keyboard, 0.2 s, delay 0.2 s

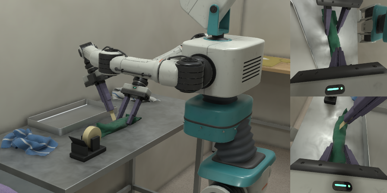R -72 606 1690, -34 79 -51, -83 0 56, 46. L -130 531 1633, 39 88 -26, 73 -47 -49, 2. Base. Camera 1446, 1 28 96, 100 -3 0

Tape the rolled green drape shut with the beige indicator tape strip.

R> x8 L> x1
